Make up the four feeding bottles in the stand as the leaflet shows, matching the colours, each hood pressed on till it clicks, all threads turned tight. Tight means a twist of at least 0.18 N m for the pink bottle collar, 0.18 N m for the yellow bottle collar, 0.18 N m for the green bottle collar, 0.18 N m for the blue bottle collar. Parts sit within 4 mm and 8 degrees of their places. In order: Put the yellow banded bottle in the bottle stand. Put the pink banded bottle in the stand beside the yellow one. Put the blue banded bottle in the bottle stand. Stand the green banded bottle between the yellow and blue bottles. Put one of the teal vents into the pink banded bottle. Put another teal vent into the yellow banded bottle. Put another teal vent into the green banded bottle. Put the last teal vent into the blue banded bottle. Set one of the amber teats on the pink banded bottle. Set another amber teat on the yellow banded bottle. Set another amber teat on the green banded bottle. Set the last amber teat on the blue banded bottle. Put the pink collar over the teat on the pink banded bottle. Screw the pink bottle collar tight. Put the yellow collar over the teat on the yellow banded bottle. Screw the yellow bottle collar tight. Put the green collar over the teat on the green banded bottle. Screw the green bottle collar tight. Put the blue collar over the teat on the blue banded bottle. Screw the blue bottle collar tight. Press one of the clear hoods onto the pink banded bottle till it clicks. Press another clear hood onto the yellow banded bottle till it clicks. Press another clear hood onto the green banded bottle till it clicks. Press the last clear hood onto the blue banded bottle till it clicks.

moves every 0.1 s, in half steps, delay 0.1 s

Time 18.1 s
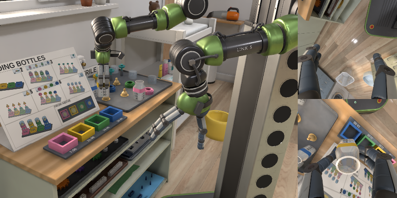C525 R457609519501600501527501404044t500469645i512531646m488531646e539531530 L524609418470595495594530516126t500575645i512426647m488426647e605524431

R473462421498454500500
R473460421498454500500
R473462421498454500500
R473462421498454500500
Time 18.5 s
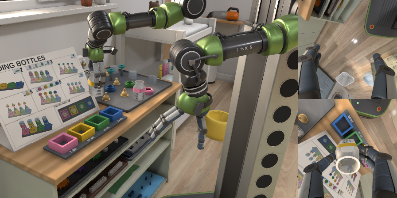C525 R452602505501600501552500415044t500469645i512531646m488531646e536530528 L524609418470595495594530516126t500575645i512426647m488426647e605524431

R473462421498454500500
R473462421498454500500
R473462423498456500500
R476464431500460502500
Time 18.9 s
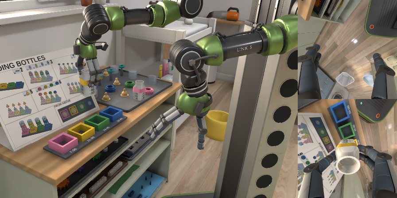C525 R446596491501600500574500432044t500469645i512531646m488531646e532529524 L524609418470595495594530516126t500575645i512426647m488426647e605524431

R480470440500464502500
R486476454500472500500
R489482467498480500500
R496488482
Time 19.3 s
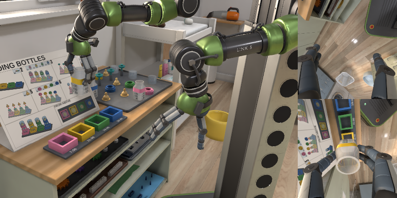C525 R443592482500600501585500447044t500469645i512531646m488531646e529528521 L524609418470595495594530516126t500575645i512426647m488426647e605524431

hold
hold
hold
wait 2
R502504502 L502502500
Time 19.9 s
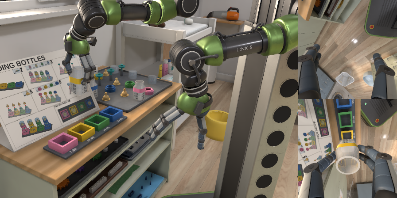C525 R443591481500600500586500449044t500469645i512531646m488531646e529528521 L524609418470595495594530516126t500575645i512426647m488426647e605524431

R502512500e500514500 L502512502e500514500
R502528502e500530500 L502528502e500530500
R502544502e500546500 L502546502e500546500
R502558502e500552500 L502558500e498552500
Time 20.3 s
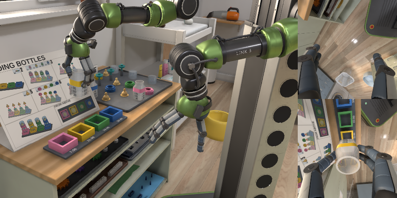C525 R443595481500600500586500449044t500469645i512531646m488531646e529532520 L524613418470595495594530516126t500575645i512426647m488426647e605528431

R502564500e498552498 L500564500e496554501
R502558500e498552498 L500558500e498554500
R502552500e500552500 L502552502e500552500
R502548502e500552500 L502548502e502552500
